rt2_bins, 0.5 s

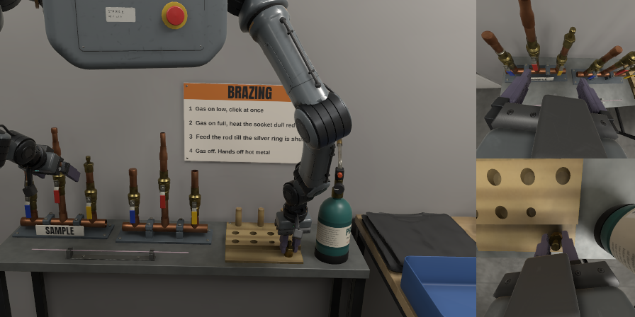R 124 -444 795, 25 -5 -97, -19 -98 0, 26. L 375 171 1006, 67 -42 -62, -53 -85 0, 94. Base. Camera -934 153 1472, 88 -36 -32, -37 -93 3

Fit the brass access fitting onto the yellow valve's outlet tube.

0 138 139 158 128 128 126 254 128 128 128 128 128 128 0 128 128 128
